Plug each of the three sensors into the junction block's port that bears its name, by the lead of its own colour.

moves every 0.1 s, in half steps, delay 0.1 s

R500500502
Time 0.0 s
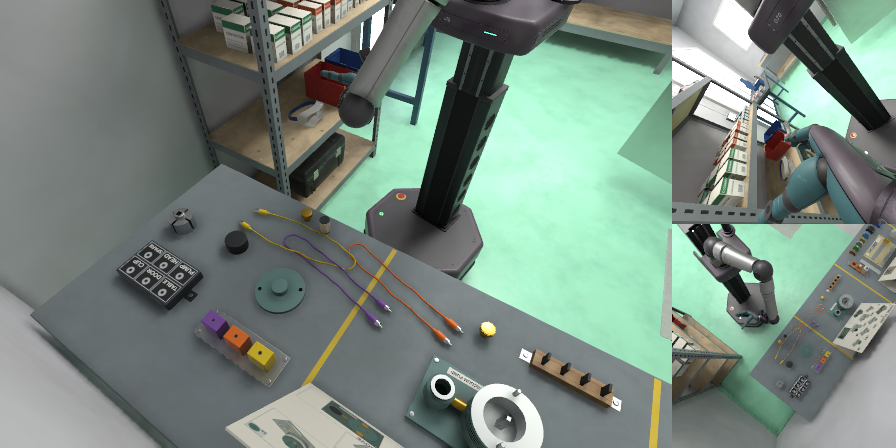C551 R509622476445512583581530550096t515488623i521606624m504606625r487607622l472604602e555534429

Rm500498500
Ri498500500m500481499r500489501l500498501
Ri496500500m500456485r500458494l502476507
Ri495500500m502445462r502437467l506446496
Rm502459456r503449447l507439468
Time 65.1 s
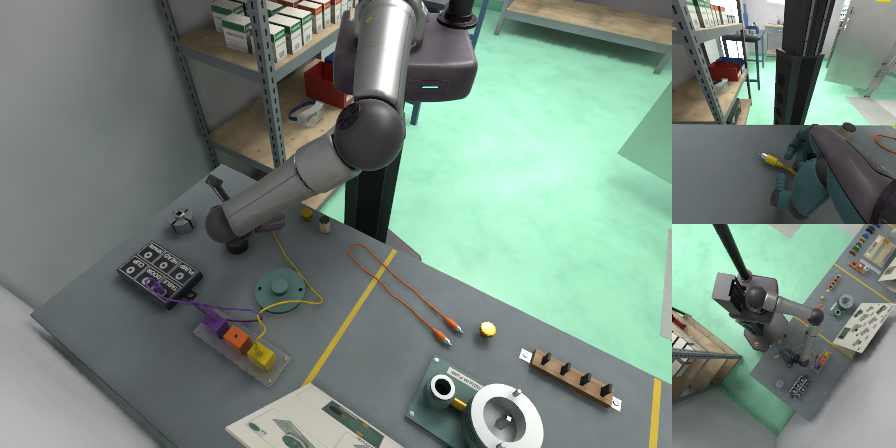C551 R455681403472586542582500557011t517529606i517566607m506543574r490540566l479539560e513581356

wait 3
R500500502
hold
hold
R501504514
R500506526
R502514536
R502522538
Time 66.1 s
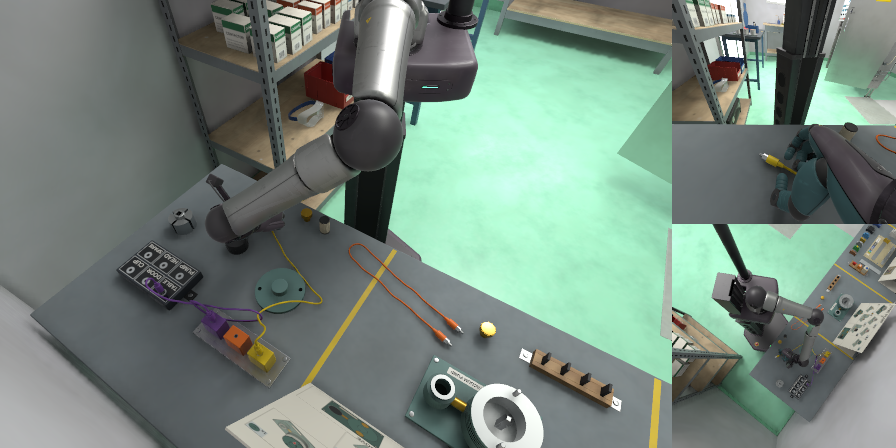C551 R455682405472586542583500556011t517529606i517566607m506543574r490540566l479539560e513581356

R502528532
R503530522498502500500
R501528512
R501524508
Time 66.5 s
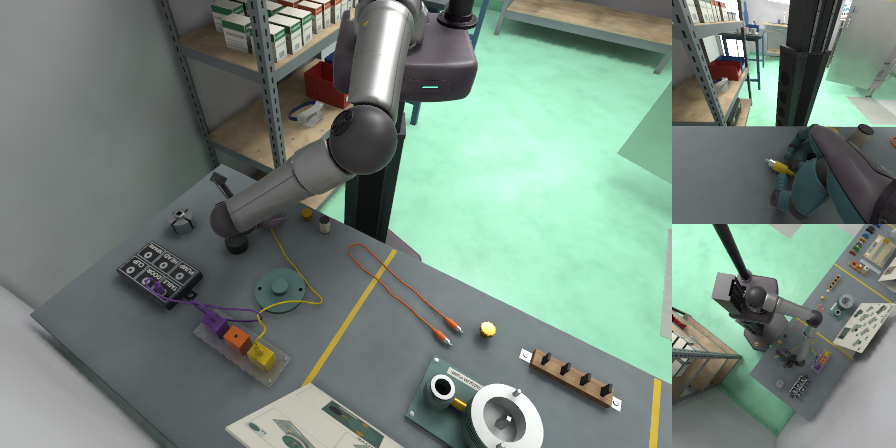C551 R455686410472587542583500556011t517529606i517566607m506543574r490540566l479539560e511584357

R500516504500500500500
R500510502
hold
Rt500500501
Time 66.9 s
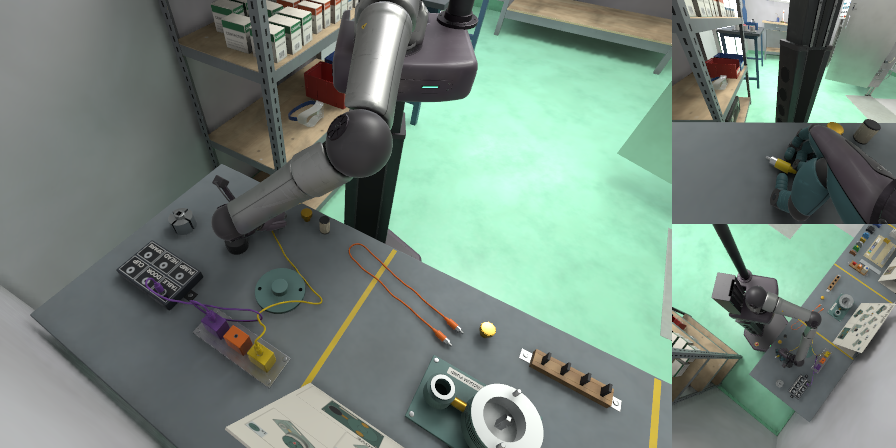C551 R455689410472587541583500556010t517529606i517566607m506543574r490540566l479539560e510587358

Rt500504501i500496501
hold
Rt500504500i501495500
Ri501495500
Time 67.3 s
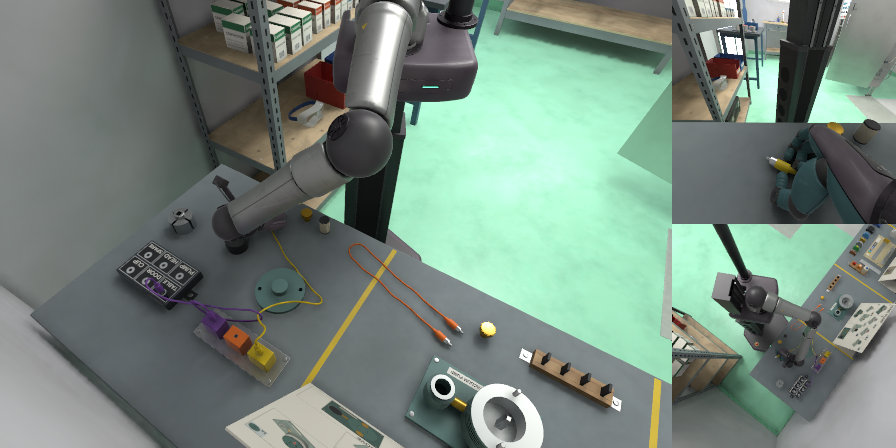C551 R455689410472587541583500556007t518531606i518563608m506543574r490540566l479539560e510587358

Ri501495500
Rt499502500i500495500
Rt500502499i500496498r500500499
Rt501513494i502488493m500500498r500500497l500501498
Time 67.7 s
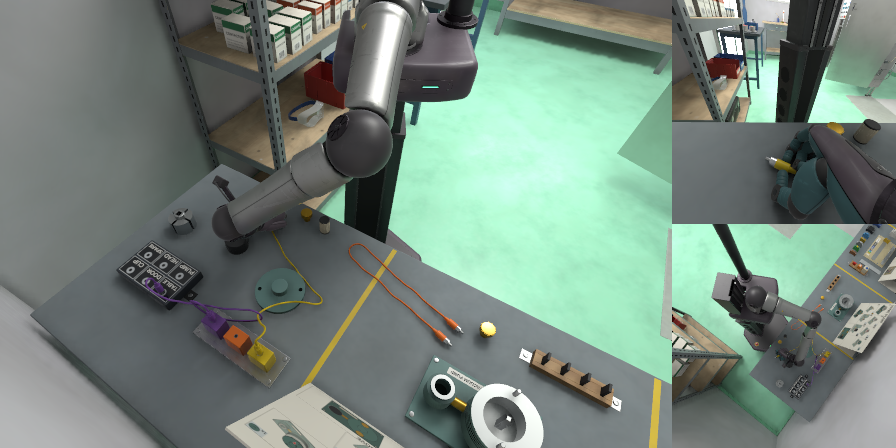C551 R455689410472587541583500556003t518533606i519559608m506543574r490540566l479539560e510587358

Rt502521488i504480487m500500497l501500497
Rt503523486i505479486m500500497r500500497l501501497
Rm500500497r500500497l501501497
Rm500500497r500500497
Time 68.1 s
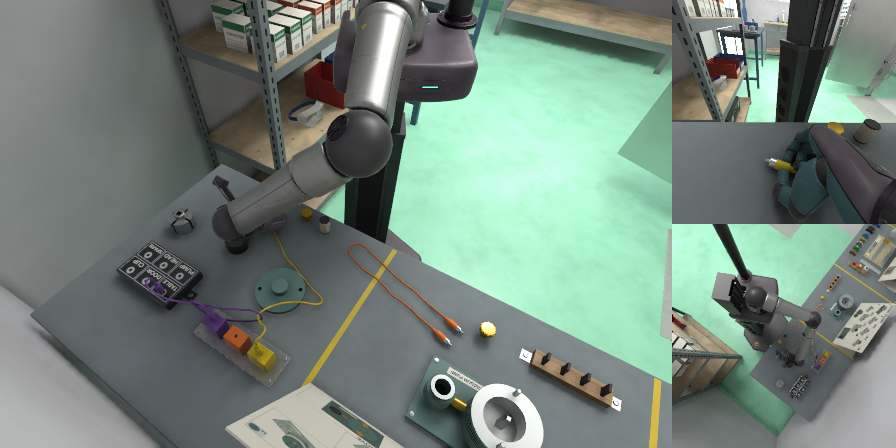C551 R455689410472587541583500556000t518535605i519557607m506543571r490540563l479539557e510587358

Rm500500497r500500497l500500498
Ri505479485m500500497r500500497l500500498
hold
Rm500500497r500501497l500501498
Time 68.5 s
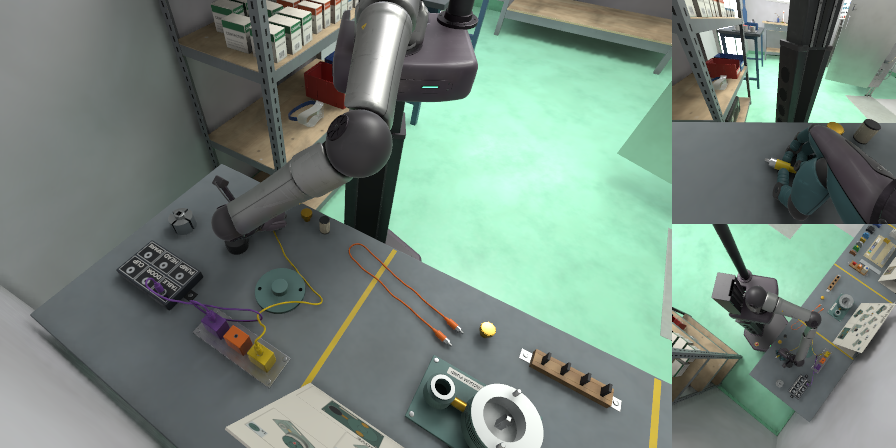C551 R455689410472587541583500556000t518535606i518557607m506543567r490540559l479540554e510587358

hold
R500490500
R496468498m500501498r499501499l500501499
R488438495496506498500t503520487i505480486l500501499e489446487
R477408489488516493500t502516490i504483489m500501498r499501499l500501498
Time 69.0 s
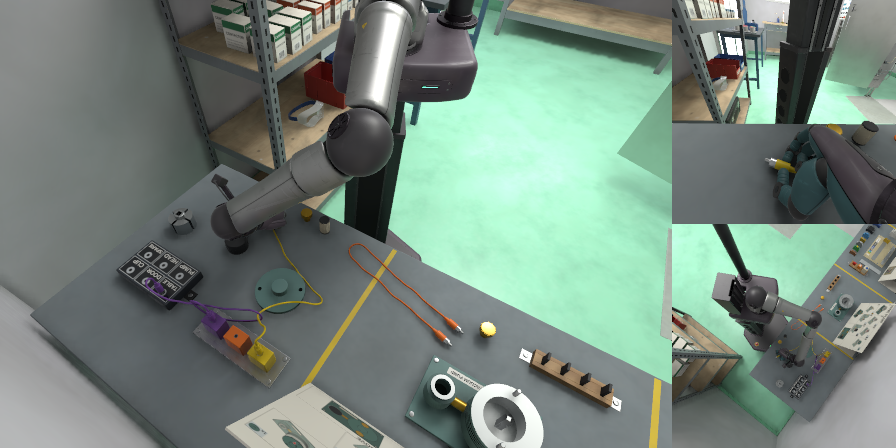C551 R455687410472587541583500556000t518536606i518558608m506544564r490541557l478541552e510586358

R465394484479528489500t502512493i503487492m500501498r500501498
R455390479471538486500t501509495i502489494
R449398477467546484500t501510494i502488493r500502499
R445408477463550486500t502513493i503486492r500501500l500500501
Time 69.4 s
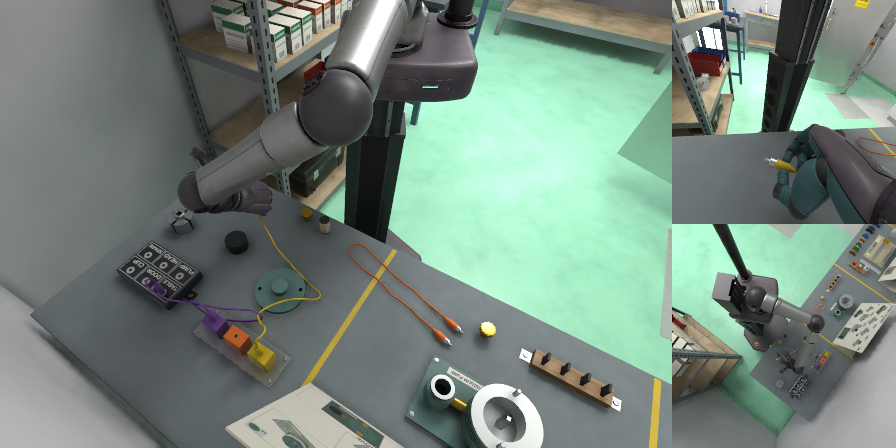C551 R449670407484593534591501542001t518535606i518557608m506545562r490542555l478542550e502571357

R445418477461550488500t502516491i503484490m500500501
R445428477460550492500t502518490i504483488
R445436475460550496500t502517490
R445446475460550498500t502513493i502487492m500501499l500500499
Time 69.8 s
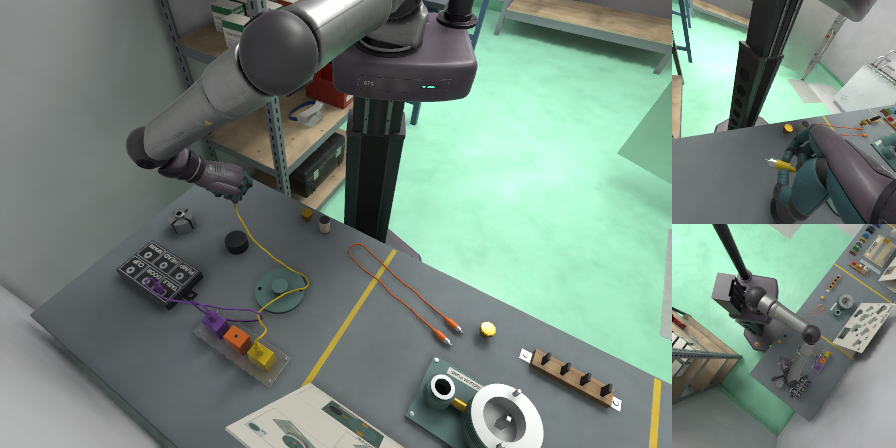C551 R441657402498599515599500514001t517535605i519557608m506545562r490543555l478542551e484556364

R446454473458548501500t502510495i502490494
R446464473458548503500l501500500
R444470472458550505500t502512494i502487492m500499501
R442476470459550509500t501510495i502490494
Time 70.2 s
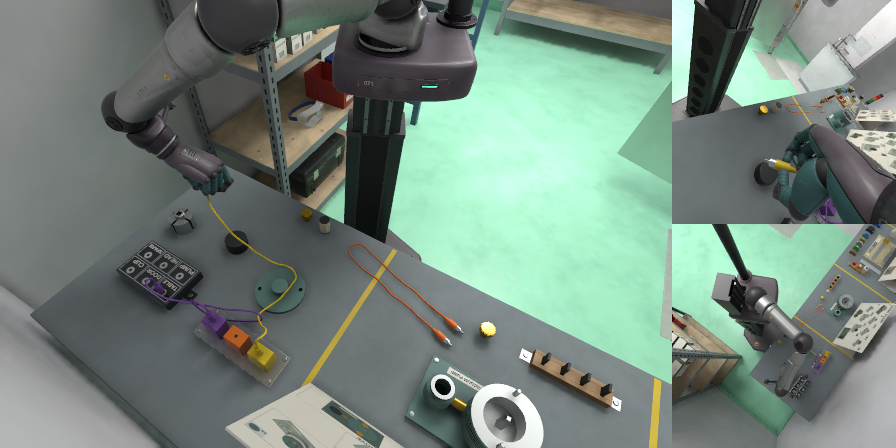C551 R431650396499600492599500486002t517535606i519557608m506546561r490543555l478542550e471547375

R442482470461550512500t502512494i503488493
R442486468461550516500t502515492i502485491
R442488468463550518500t502512494i503488493
R440490466463550522500t502515492i503486491
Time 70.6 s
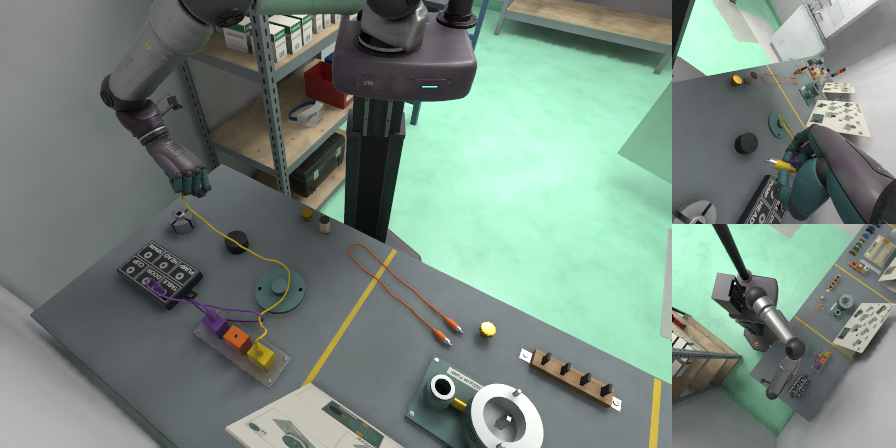C551 R421647389487595472591500458001t517535606i519557608m506545562r490543555l478542550e463542384

R440492466464550524500t503517490i504484489
R440494464466550526500t503519488i504482487
R438496462470550528500t504521487i505480486
R438498460472548530500t504522486i505479485
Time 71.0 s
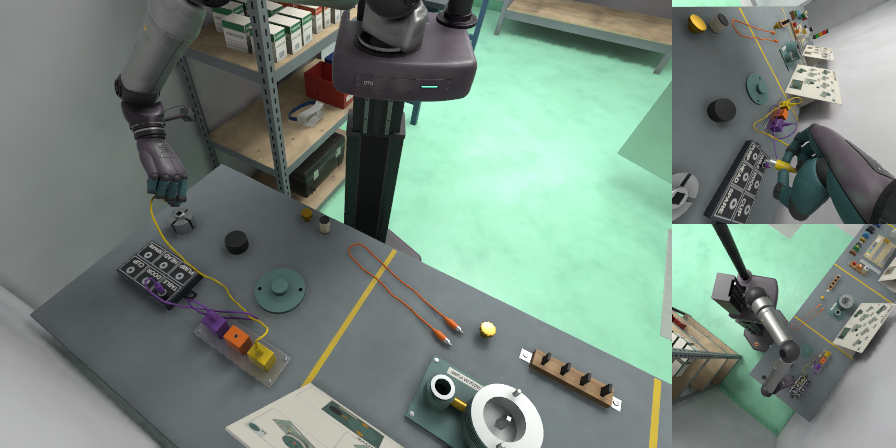C551 R409645383465585461575500434001t517535605i519557608m506545563r490543555l478542550e460538391

R436502458474550532500
R437508456476550535500
R437518456478550535500
R437532454482550537500
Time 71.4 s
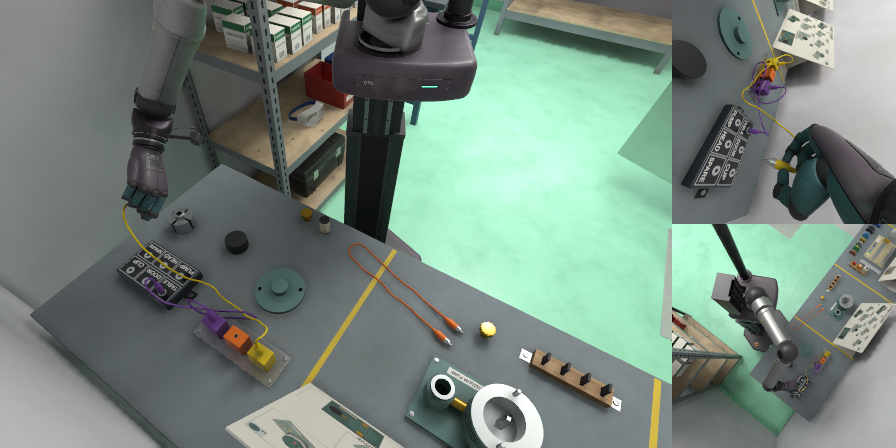C551 R397646375440571463553500415001t518535606i518557608m506545563r490543555l478542550e459537393

R437552454484548537500
R439576454488548539500
R448594461490540533500
R462602472495526522500
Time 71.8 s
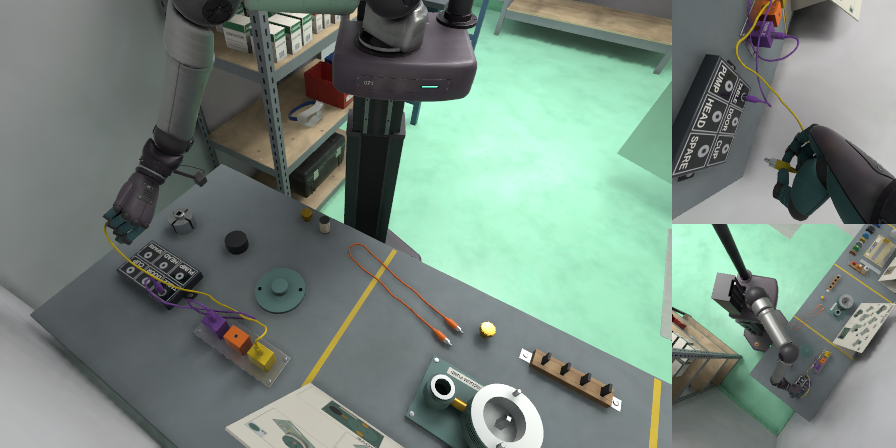C551 R385654368418553477527500404001t518535606i518557608m506545563r490543555l478542550e457545391

R477592483t503523485i505478484
R487574491
R494550496
R500528496t503522486i505479485
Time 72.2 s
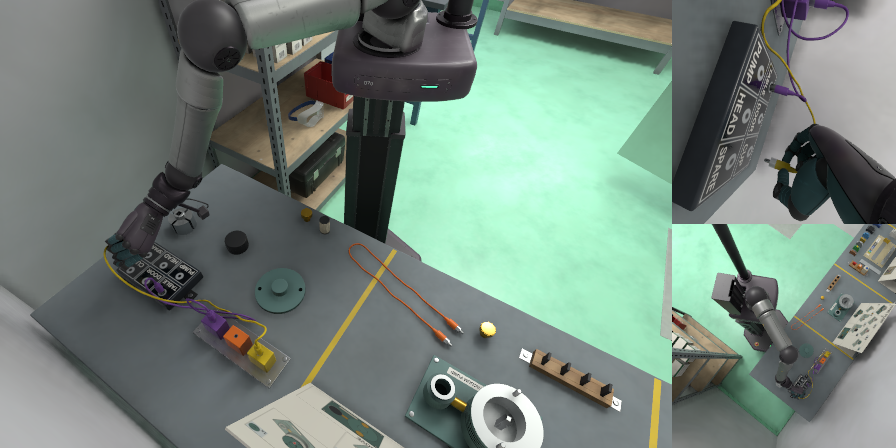C551 R380669365413547483519500402001t517535606i519557608m506545563r490543555l478542550e456561391

R502510498t503518490i504483489m500501499
Rt502514493i503486492m500501498r500501499l500500499
Rt501511495i502489494m500501499
Rl500500501
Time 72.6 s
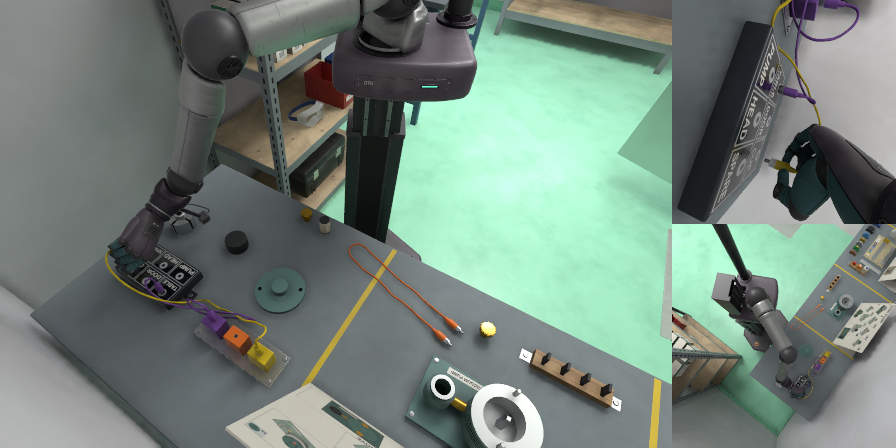C551 R380671365413547483519500402001t517535606i518557608m506546561r490544555l478542550e456565392

Rt502512494m500499501r500500501l500500501
hold
R504496502
hold
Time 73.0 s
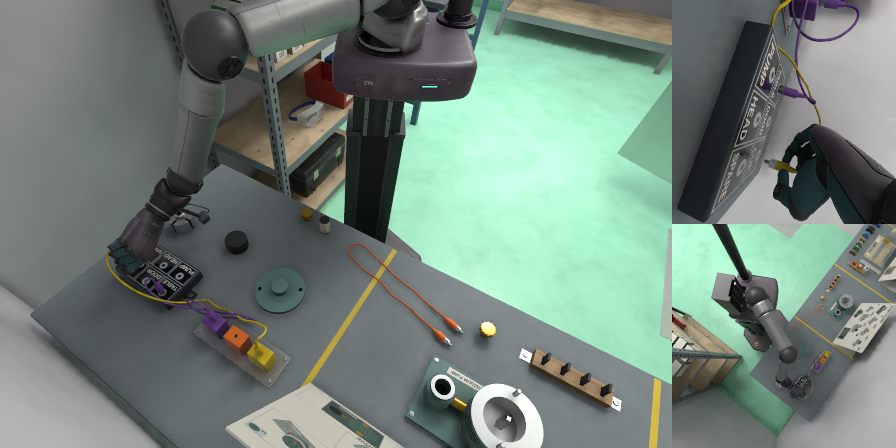C551 R380671365413547483520500402001t517535606i518557608m506545562r490544556l478542551e456565392

R504496502
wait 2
R504502500498500500500
R506506498494500500500
R506512498
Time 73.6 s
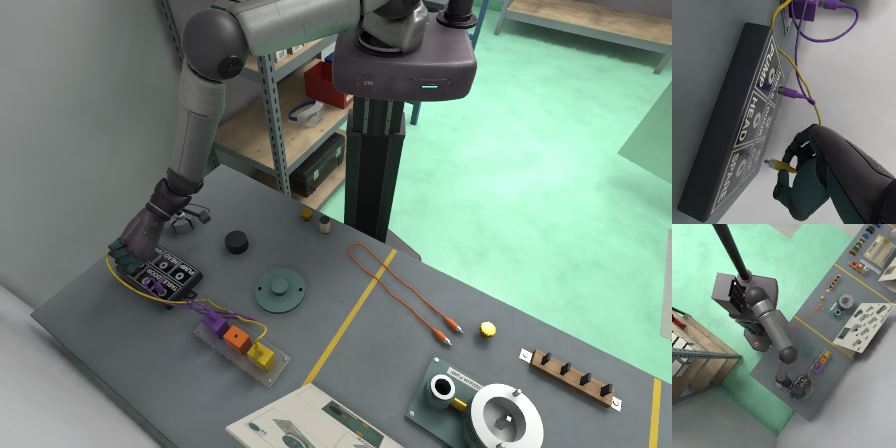C551 R380671365414547482520499402001t517535606i518557608m506545562r490544556l478542551e456565392

R504512500494500500500
R502510502
R502508502
R502506502
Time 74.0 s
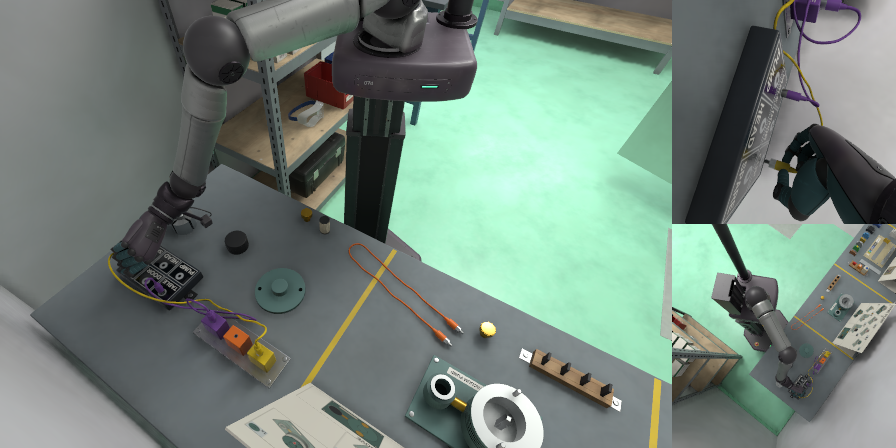C551 R381674364414547481520497402001t517535606i518557608m506545562r490544556l478542551e456568393

R502506502
R502508504
R504508504
R504508504t503513493i503488493m500500501
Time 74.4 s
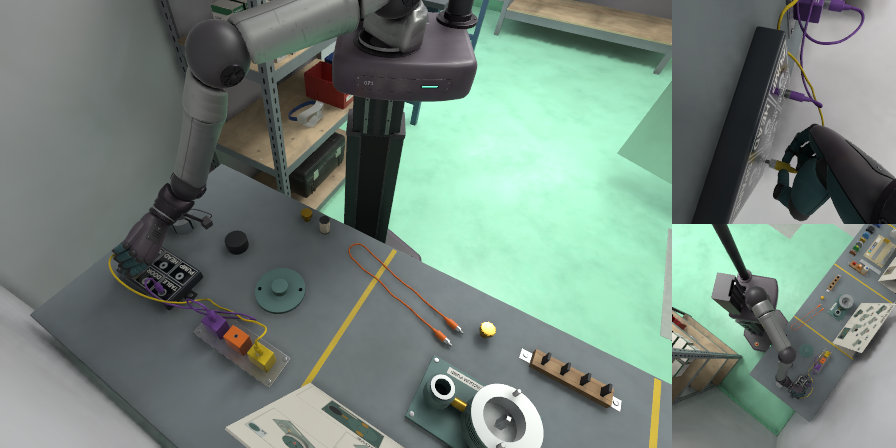C551 R381675364414547481520496402001t517535606i519557608m506545562r490544556l478542551e456569393

Rt503516491i503485491
R502504504t504518490i504483490
Rt504520489i504482488
Rt504522487i505480486
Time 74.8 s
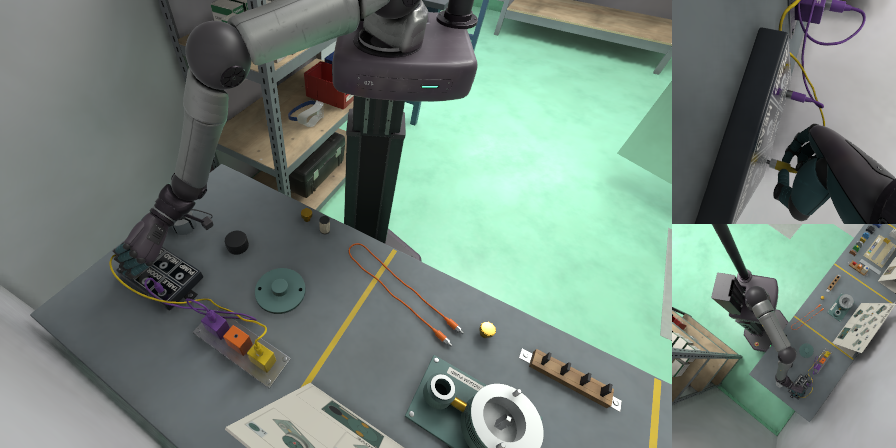C551 R381675364414547481520496402001t517535606i518557608m506545563r490544556l478542551e456570393

Rt504524485i505478484
R502504502
R502508504
R502512504
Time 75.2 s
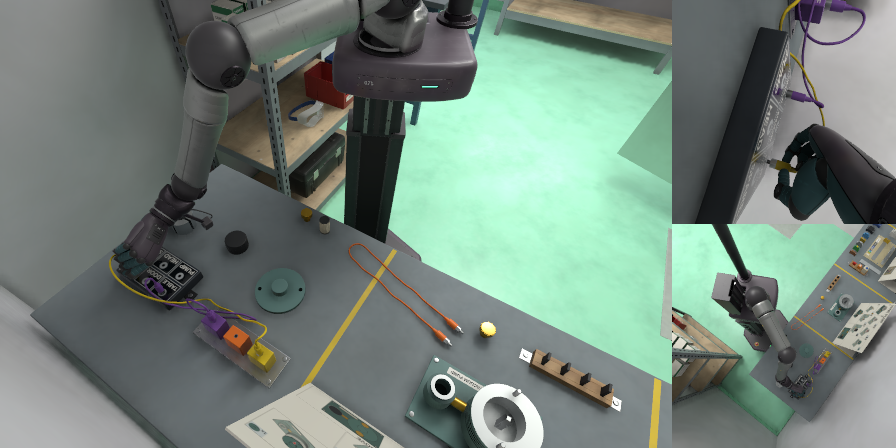C551 R381675364414547481520496402001t516535606i518557608m506545563r490544556l478542551e456570393

R502516506
R504516506
R504520506
R503520508
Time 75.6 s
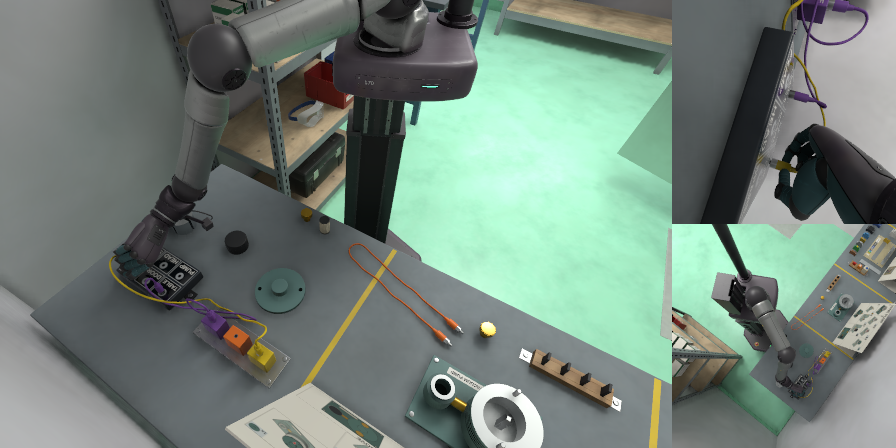C551 R381676364414546481520496402000t516536606i518557608m506545563r490544556l478542551e456571394

R501520508
R501522508
R501526508
R501530510
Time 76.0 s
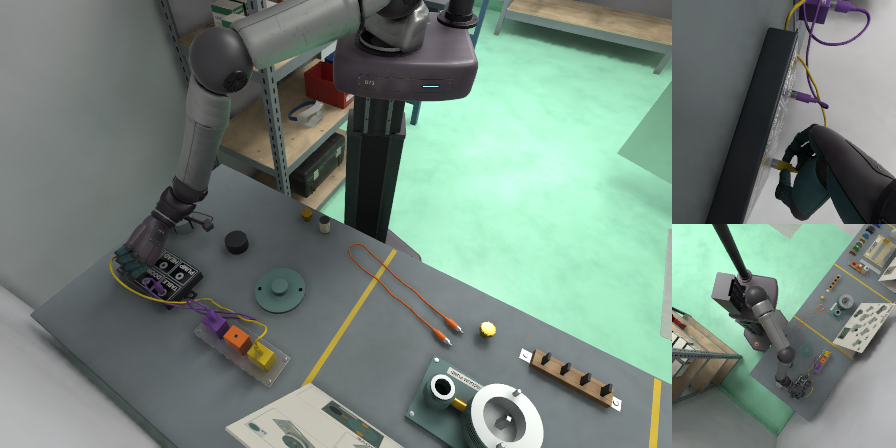C551 R381677364413546480520495402000t515536605i518557608m506545563r490544556l478542551e456573394

R500500500500500500500
hold
R498498500
hold
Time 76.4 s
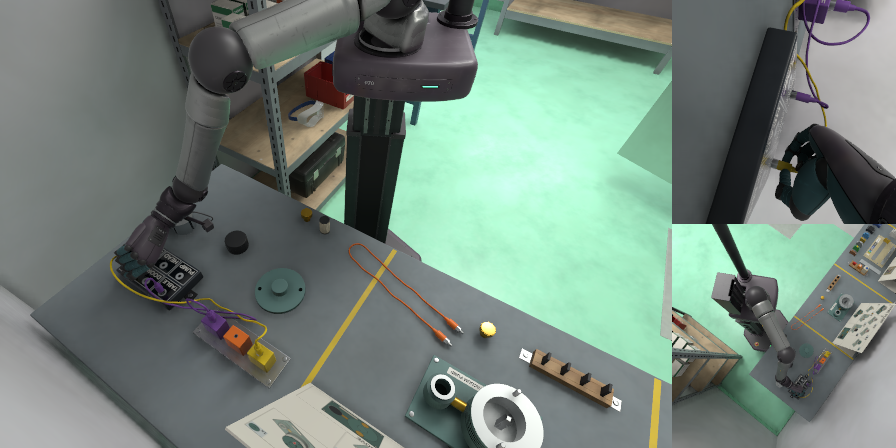C551 R381677364414546480520495402000t515536606i518557608m506545563r490544556l478542551e456573394

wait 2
R500498502
R500496502
R500494502
hold
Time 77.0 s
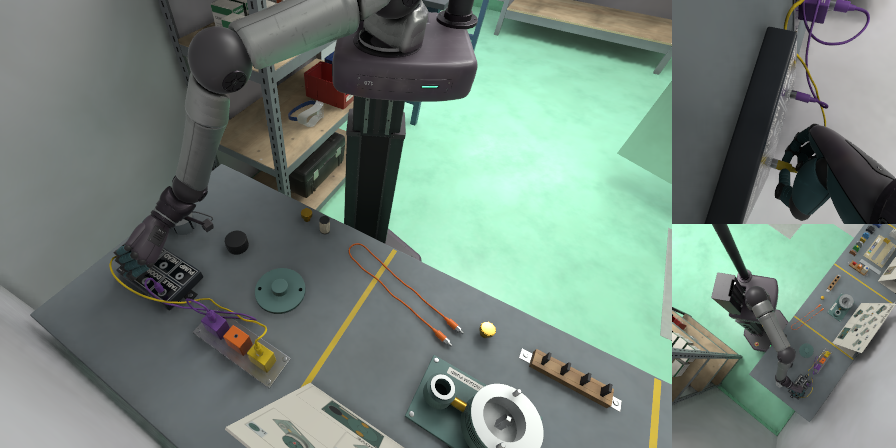C551 R381677364413546480520495402000t515536606i519557608m506545563r490544556l478542551e456572394

hold
hold
R500498502t502512493i502487493
R500500502t499500500i500499500
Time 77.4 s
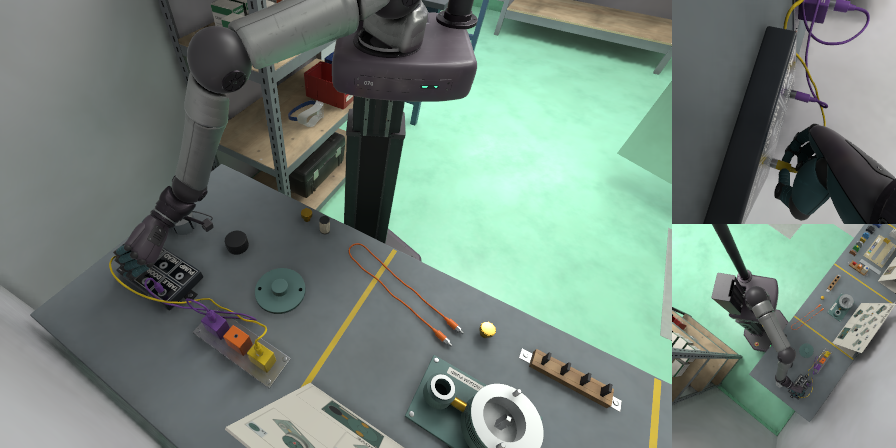C551 R380677364413546480520495402000t516536606i519557608m506545563r490544556l478542551e456572394

R504502502t500498500i499502500
R508504504t499496500i496504499
R512502505t500493500i498507499m500499503r500499502l500499501
R516500505t501493501i498507499m500499507r500498505l501497503
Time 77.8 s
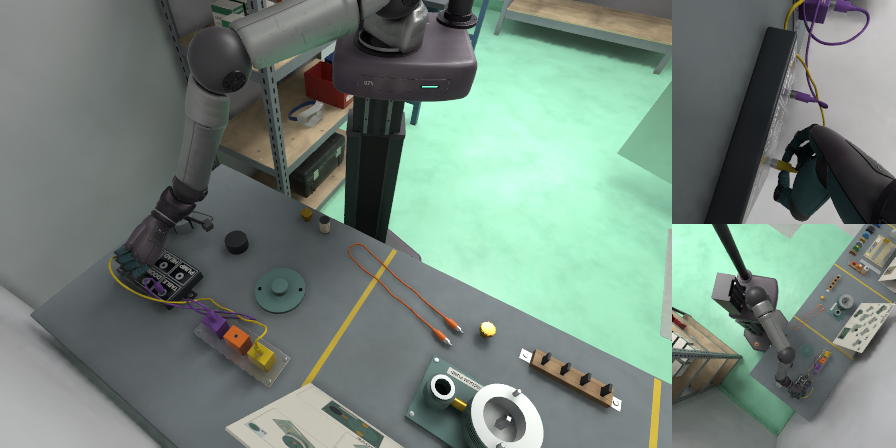C551 R381677365413546480520495402005t516533606i518561608m506545563r490544556l478542551e456572394

R514498503t501497501i499504500m500498507r500499504l501498506
Rm500500506r500498506l501499504
Rt501501500i500499500m500500505r500500504
Rr500500502l500500502
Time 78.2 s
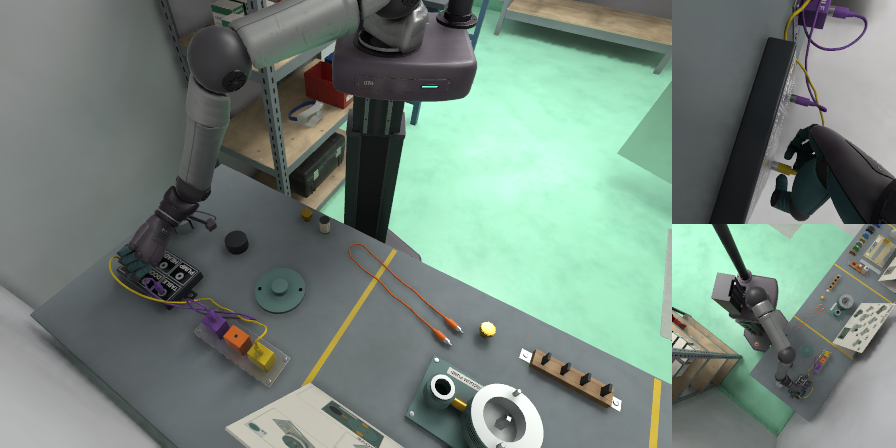C551 R382677365413546480520495402012t517528607i517566608m506543571r490541562l478540556e456572393

Rr500500502
hold
R508496502l500500502
R520494505r500499501
R532486508r500499501
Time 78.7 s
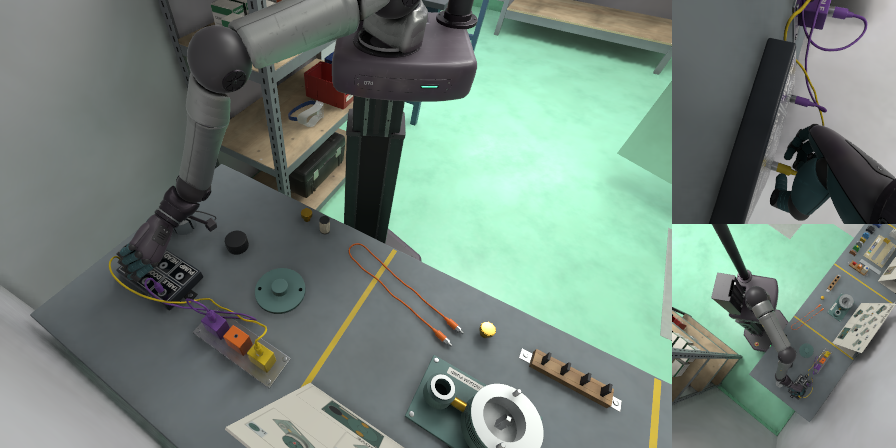C551 R383677365413546480520495402011t517528607i517566608m506543574r490541565l478540558e456572393

R539472510l501500501
R537454510r500500501
R532438508
R530428504500504494500
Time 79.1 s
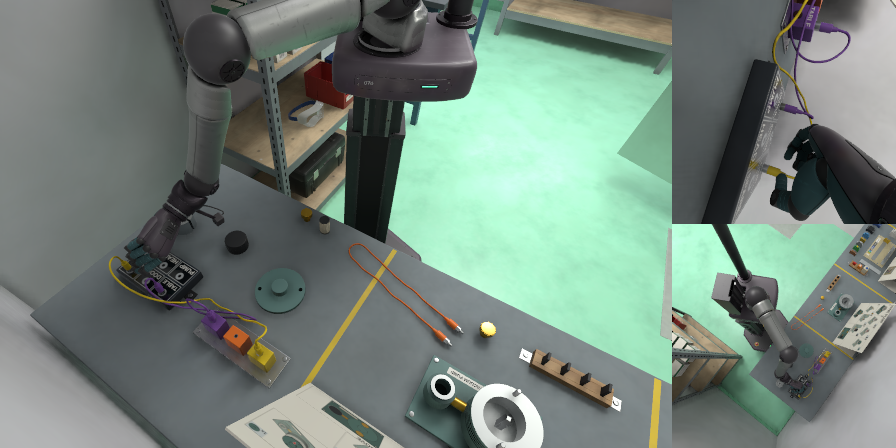C551 R388672366413546480520495402011t517529607i517566608m506543574r490540566l479540560e457567391

R536420498503510482500
R559420492506518470500
R591424484507522458500
R624434480505526452500
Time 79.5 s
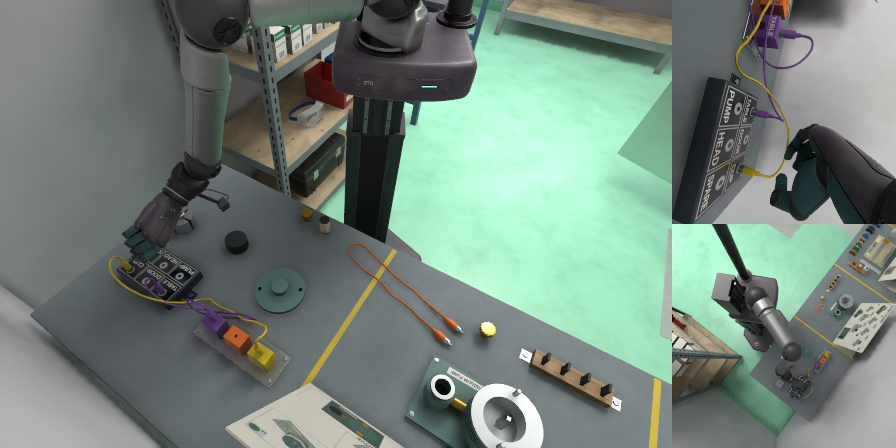C551 R395660366418555487513496401011t517528607i517566608m506543574r490540566l479540560e459551387

R646444477503528450500e561366482
R658454476501528452500e563382488
R664464476501526452500
R664472476499524454500
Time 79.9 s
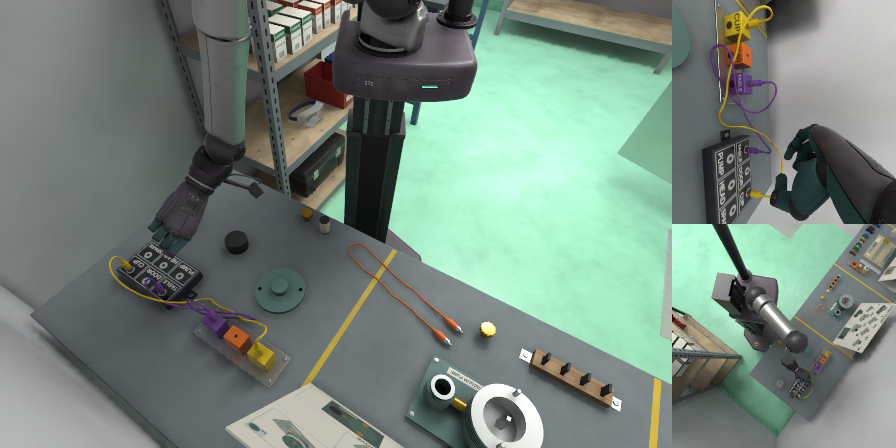C551 R419652362435576499496496400011t517528607i517566608m506543574r490540566l479540560e469528383

R664480476497524454500
R664484476495524456500
R664488476493524457500
R664492476493524459500
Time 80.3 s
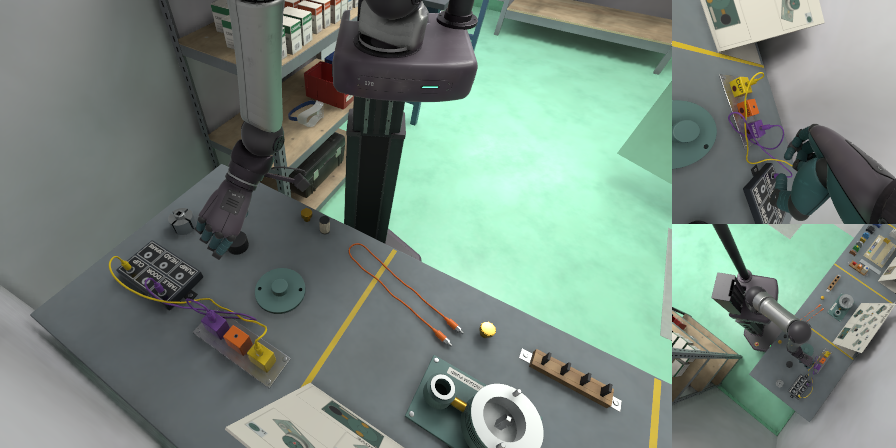C551 R448649358457590505482497402011t517528607i517566608m506543574r490540566l479540560e479515382

R664498478491524459500e535478486
R664502478489524459500
R662506478489522459500
R662510478486522461500
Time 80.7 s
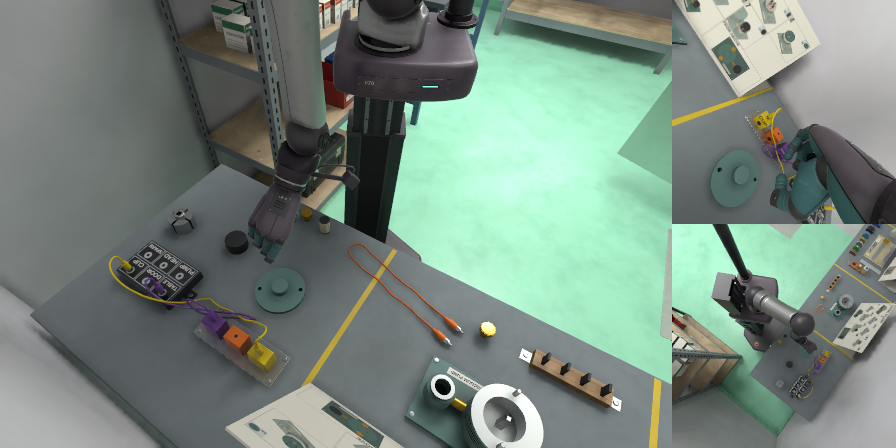C551 R476649355480598504467497406011t517528607i517566608m506543574r490540566l479540560e486511380

R662514478486522461500
R662518478484522463500
R662522478482522463500e513562455
R660528478480522465500e511578447
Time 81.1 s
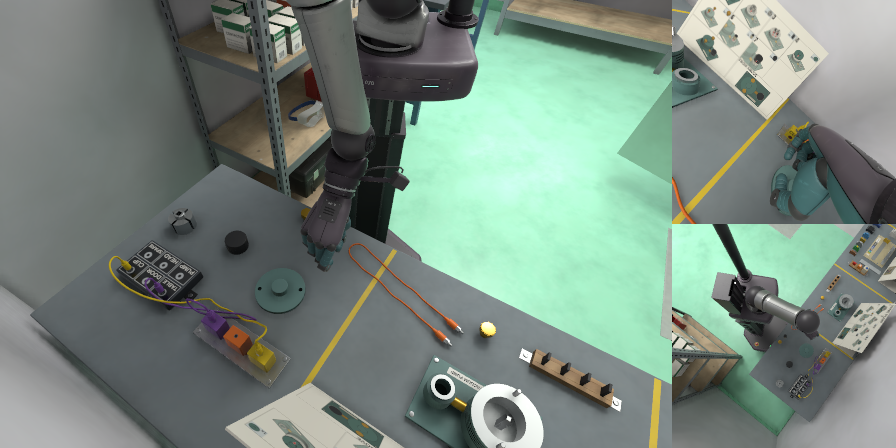C551 R504651350502600497455499411011t517528607i517566608m506543574r490540566l479540560e490514374

R660534478480522465500e516598443
R658540478480522465500e524614439
R658548478478522467500e538632436
R652558477478522467500e546648443
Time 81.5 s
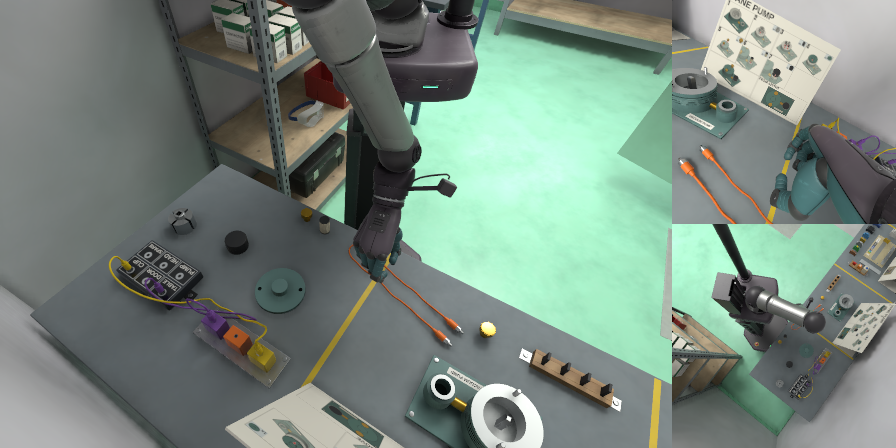C551 R531657346521597485444499417011t517528607i517566608m506543574r490540566l479540560e493529365

R646570477476520468500e555658449
R628582478480518473500
R605588481483514481500
R575586485489510487500
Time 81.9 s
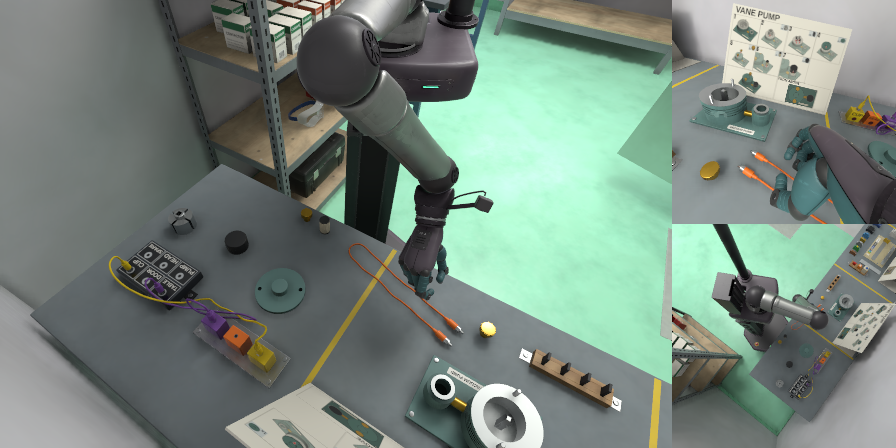C551 R555669341534589470434500424011t517528607i517566608m506543574r490540566l479540560e502554356

R545576489
R520554493
R506530498
hold
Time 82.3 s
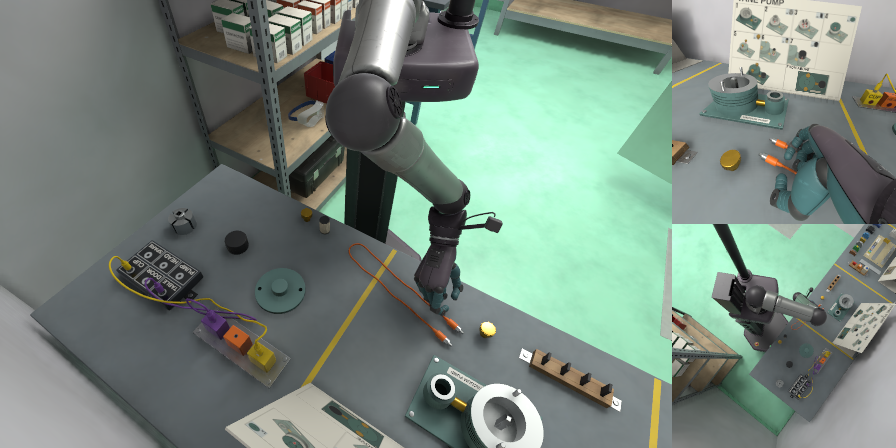C551 R564681339537587466432500427011t517528607i517566608m506543574r490540566l479540560e510571354

hold
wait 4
R496500502
hold
hold
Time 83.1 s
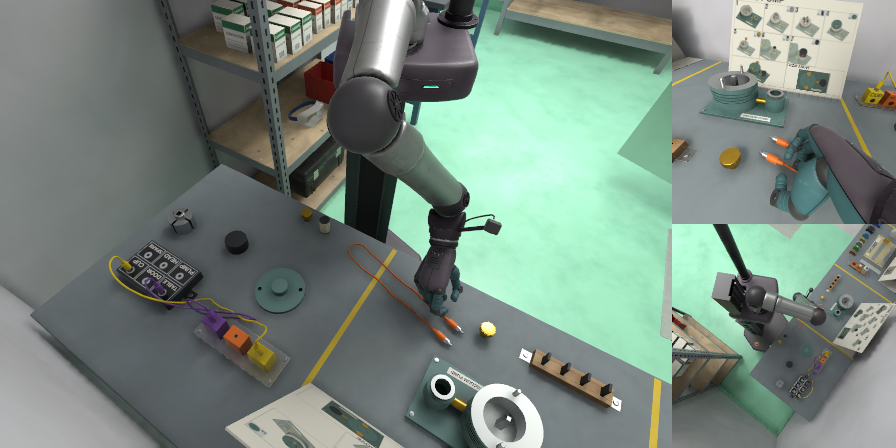C551 R563682339537587466432500427011t517528607i517566608m506543574r490540566l479540560e511572355

hold
R503504490
R505510478
R508518470
R508524470
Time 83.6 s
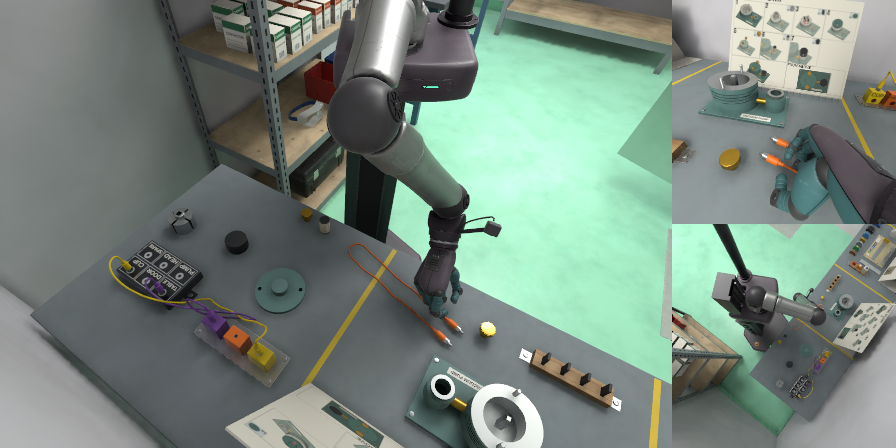C551 R564683337537587466432500427011t517528607i517566608m506543574r490540566l479540560e511572355

R505526478
R505524486
R502518494
R502512500
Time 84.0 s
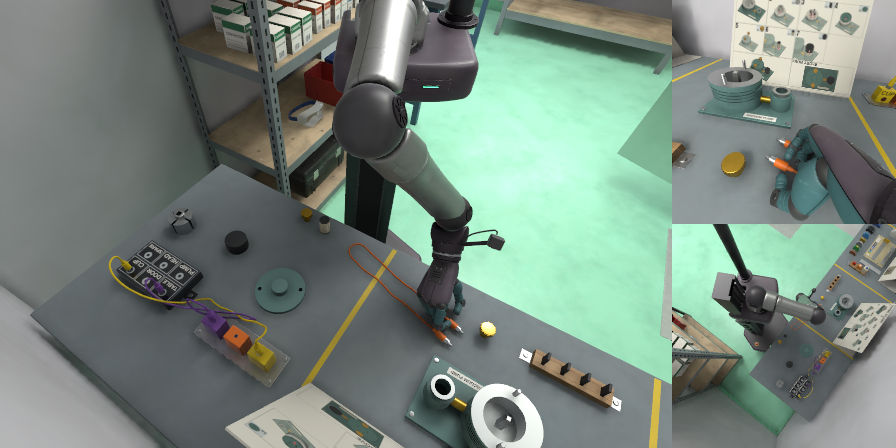C551 R565687333537587466432500427011t517528607i517566608m506543574r490540566l479540560e513575355

R502510504
R502508504
R502506504
R500502502
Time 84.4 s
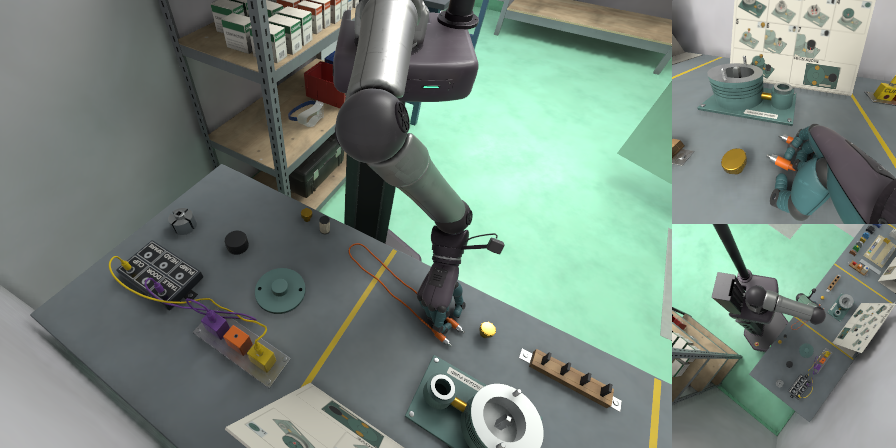C551 R566689333537587466432500427011t517528607i517566608m506543574r490540566l479540560e514576355

hold
Rt500505500i501495500
hold
Ri501495500
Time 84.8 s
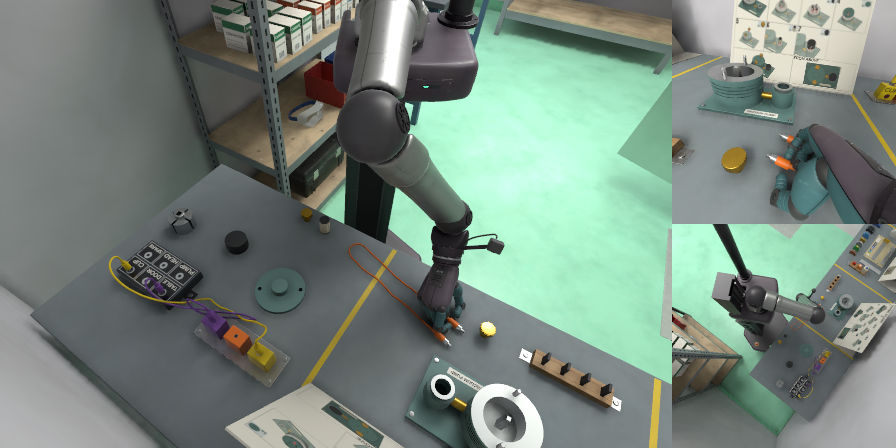C551 R566689333537587466432500427010t518529606i518565608m506543574r490540566l479540560e514577355

Ri500495500
Ri500495500
Rt500498500i500499500
Rt501508496i502491495m500500499r500500498l500500499
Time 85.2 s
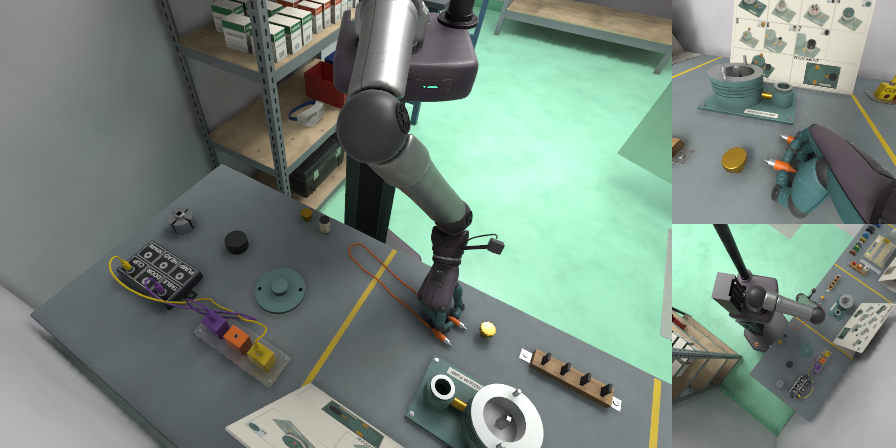C551 R566689333537587466432500427003t518533607i518559608m506543574r490540566l479540560e514577355

Rt502517490i504483489m500500497r500500497l500500497
Rt502520488i504481487
Rt502516492i503485491m500500497r500500497l501500497
Rt501511495i502489495m500500497r500500497l501501498
